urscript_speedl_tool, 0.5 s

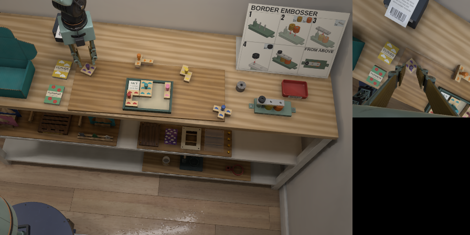R -312 1283 907, 0 100 0, 96 0 28, 40. Base. Camera 1375, 5 89 45, 100 -5 0

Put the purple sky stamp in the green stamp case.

speedl(in_tool([0.001, 0.001, 0.056, 0.00, 0.00, 0.00]), a=5)
rq_move(214)
set_base([0.000, 0.000, 0.000])
